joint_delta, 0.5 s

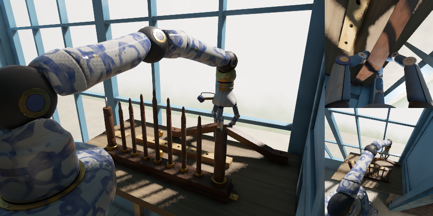R joints 4 74 -33 42 34 70 -27, 680 -168 100, 0 0 -100, 100 1 0, 35, tips 0 -32 147, 19 13 144, -18 13 144. Torso joints 571. Base. Camera -115 -400 473, 79 51 -34, 53 -85 -4

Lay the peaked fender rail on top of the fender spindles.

R421382468695511458461481t500518494i489492494m510492494 B500500500
